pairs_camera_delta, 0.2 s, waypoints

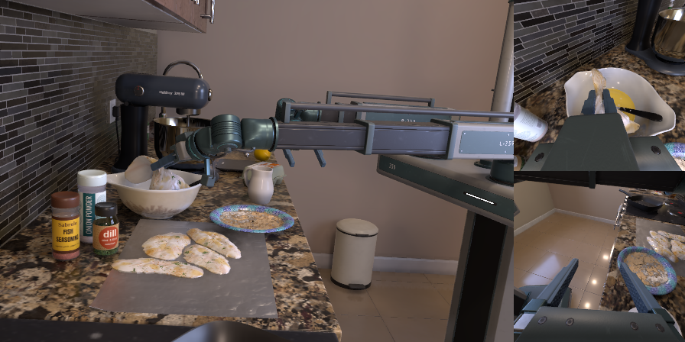R 139 -24 1388, 21 67 -71, -96 0 -28, 80. L -235 -13 1217, -72 28 64, 63 -13 76, 14. Camera 419, 7 -97 -23

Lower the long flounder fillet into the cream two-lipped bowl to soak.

R: position x=+0 y=+0 z=+0 | L: position x=+1 y=+0 z=+0 rotation rx=+0.1 ry=+0.0 rz=+0.1 grip=-2
